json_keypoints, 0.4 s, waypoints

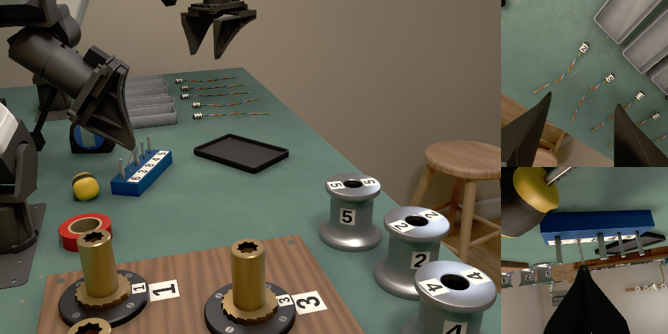R 217 -174 66, 77 -18 -62, 20 98 -3, 2. L 389 133 134, 2 0 -100, -50 87 -1, 75. Camera 227 -897 329, 22 89 -40, 97 -25 -3
{"right": {"points": [124.5, -152.9, 140.4, 214.4, -184.9, 66.8, 218.8, -163.7, 66.1]}, "left": {"points": [386.4, 133.5, 253.8, 365.2, 174.4, 133.2, 412.5, 92.0, 134.4]}}

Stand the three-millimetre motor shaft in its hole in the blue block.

{"right": {"points": [125.8, -150.1, 135.9, 215.8, -183.9, 63.5, 220.5, -164.5, 62.9]}, "left": {"points": [384.9, 133.5, 254.3, 364.4, 174.5, 133.7, 411.5, 92.0, 135.1]}}
